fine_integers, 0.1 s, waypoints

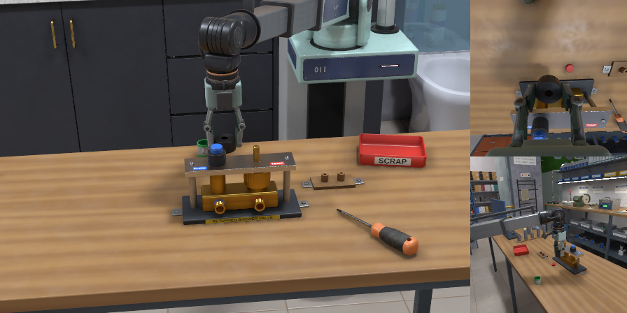R 743 -385 118, 0 0 -100, 0 100 0, 45. Base. Camera 2130 -461 798, -89 6 -46, 8 100 -2
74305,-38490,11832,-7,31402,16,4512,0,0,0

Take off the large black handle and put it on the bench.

73227,-39405,3332,-2,31414,-5,4098,-7,14,1
